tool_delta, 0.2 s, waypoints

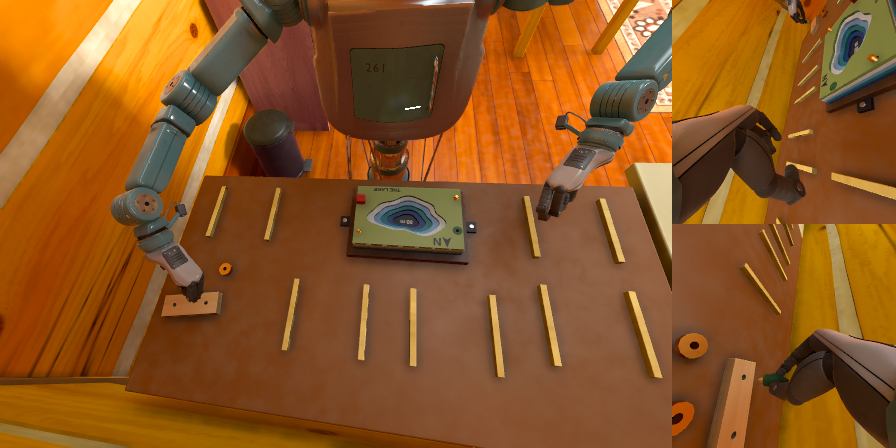R -406 626 161, -30 87 -40, 81 1 -59, 3, tips 15 33 124, 16 58 126, 6 44 64. L 373 583 291, 6 89 -46, 78 24 57, 28, tips 16 -17 107, 16 -76 107, 6 -43 74. Base. Camera 722, -11 89 45, 99 12 0

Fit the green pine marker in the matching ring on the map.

R507509493498500500497t501512497i502488496m500501498 L500500500500500500501t499500500i500500500m500500500 B500500500
